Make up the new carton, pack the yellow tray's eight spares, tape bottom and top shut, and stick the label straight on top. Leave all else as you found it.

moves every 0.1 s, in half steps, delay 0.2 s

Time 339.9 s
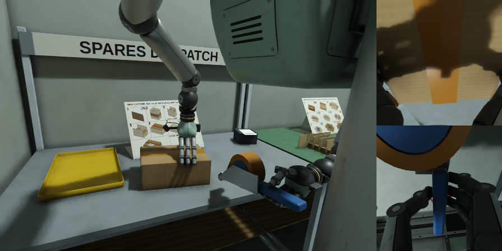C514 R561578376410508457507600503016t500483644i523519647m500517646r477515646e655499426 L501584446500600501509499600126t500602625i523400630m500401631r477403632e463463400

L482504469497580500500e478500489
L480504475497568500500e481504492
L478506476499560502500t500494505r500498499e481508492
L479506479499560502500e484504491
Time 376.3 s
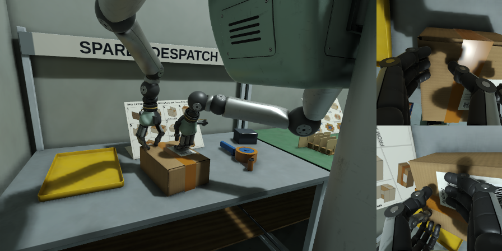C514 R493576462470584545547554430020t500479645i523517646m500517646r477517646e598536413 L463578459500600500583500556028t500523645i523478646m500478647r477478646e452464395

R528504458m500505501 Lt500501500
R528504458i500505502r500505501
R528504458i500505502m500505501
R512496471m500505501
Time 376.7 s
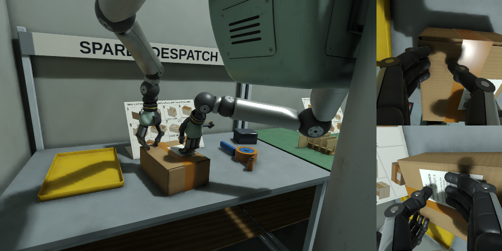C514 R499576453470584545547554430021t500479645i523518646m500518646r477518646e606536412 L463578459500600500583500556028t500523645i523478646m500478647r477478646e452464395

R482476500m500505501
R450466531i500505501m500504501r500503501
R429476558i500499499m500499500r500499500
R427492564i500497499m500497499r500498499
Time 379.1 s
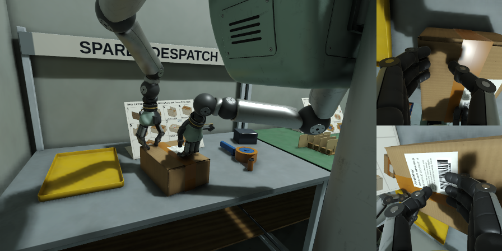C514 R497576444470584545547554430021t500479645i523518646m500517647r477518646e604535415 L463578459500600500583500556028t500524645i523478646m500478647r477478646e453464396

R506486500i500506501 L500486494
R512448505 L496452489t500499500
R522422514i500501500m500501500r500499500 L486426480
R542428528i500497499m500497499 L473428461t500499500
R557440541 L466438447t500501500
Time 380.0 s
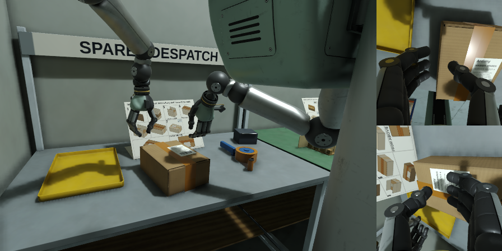C514 R510555455470585544547553430023t500479645i523520646m500520646r477520647e602542394 L454558447500600501583499556029t500524645i523478646m500478647r477478647e435446382

R560446546e445504469 L462444446
R550454537r500499500e452500485 L471454457
R526476519e476498500 L485476477
Re497498510
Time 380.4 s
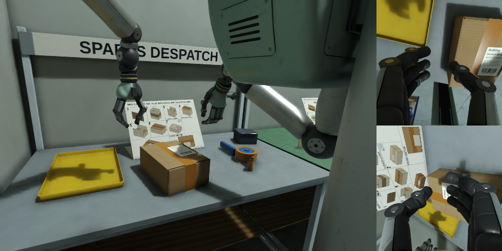C514 R523544465470585544547553430023t500479645i523519647m500520646r477520647e591544385 L445546437500600501583499556029t500524645i523478646m500478647r477478647e426438370

R503498503
hold
R501498498500500500500
hold
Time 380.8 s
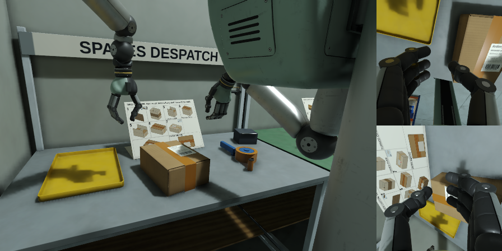C514 R525542467470584544547553430023t500479645i523519647m500520646r477519647e591544385 L444544435500600500583500556029t500524645i523478646m500478647r477478647e426438370

hold
hold
hold
hold
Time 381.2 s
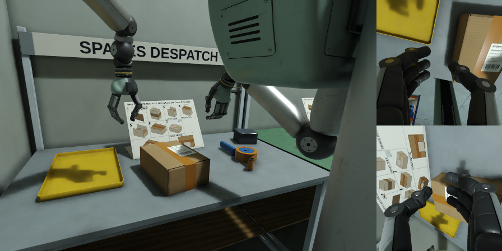C514 R524542467470585544547553430023t500479645i523519647m500520646r477519647e591544385 L444544435500600500583500556029t500524645i523478646m500478647r477478647e426438370

hold
hold
hold
hold
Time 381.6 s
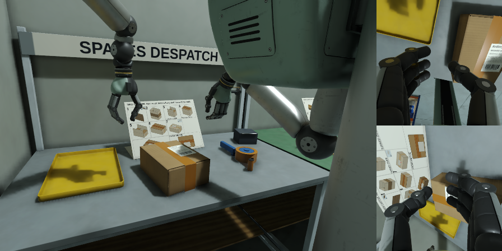C514 R524542467470585544547553430023t500479645i523519647m500520646r477519647e591544385 L444544435500600500583500556029t500524645i523478646m500478647r477478647e426438370

hold
hold
hold
hold
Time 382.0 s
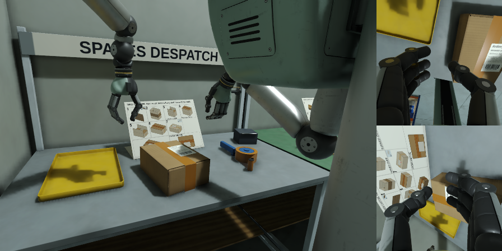C514 R524542467470585544547553430023t500479645i523519647m500520646r477519647e591544385 L444544435500600500583500556029t500524645i523478646m500478647r477478647e426438370

done
